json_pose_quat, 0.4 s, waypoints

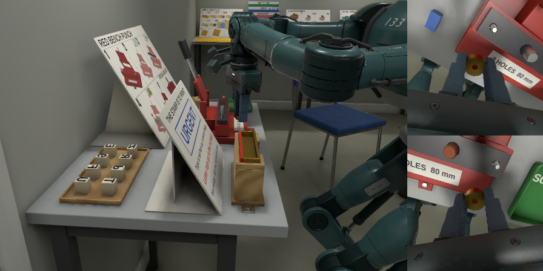R 463 -75 858, 0 -1 -100, 53 -85 1, 23. L 461 84 853, 0 0 -100, 35 -94 0, 23. Base. Camera 489 893 1126, 8 -92 -38, -100 -9 1
{"right": {"position": [0.463, -0.075, 0.858], "rotation": [0.003, 0.961, 0.275, 0.000], "gripper": 0.023}, "left": {"position": [0.461, 0.084, 0.853], "rotation": [0.002, 0.984, 0.178, -0.002], "gripper": 0.023}, "base": [0.000, 0.000, 0.000]}

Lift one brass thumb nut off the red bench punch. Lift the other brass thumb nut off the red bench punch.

{"right": {"position": [0.462, -0.075, 0.822], "rotation": [0.001, 1.000, 0.030, 0.001], "gripper": 0.015}, "left": {"position": [0.460, 0.084, 0.820], "rotation": [0.003, 1.000, 0.013, 0.001], "gripper": 0.014}}
